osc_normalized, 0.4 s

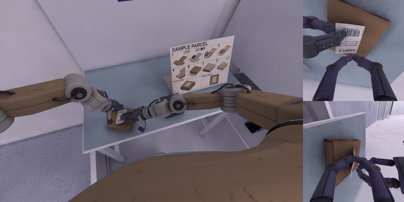R 370 39 66, 28 78 -56, 19 53 83, 0, tips 0 -6 145, 0 6 146. L 436 62 71, 29 -18 -94, 7 98 -16, 0, tips 0 6 145, 0 -7 147. Base. Head -18 57. Camera 83 -22 643, 51 -17 -84, -31 -95 0

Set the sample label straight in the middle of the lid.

[0.009, 0.079, 0.044, 0.000, 0.003, -0.157, 1.00, 0.000, 0.000, 0.000, 0.000, 0.000, 0.000, 0.015, 0.017, 0.024, 0.000, 0.000, 0.000, 1.00, 0.000, 0.000, 0.000, 0.000, 0.000, 0.000, 0.000, 0.000, 0.000, 0.000, 0.000]
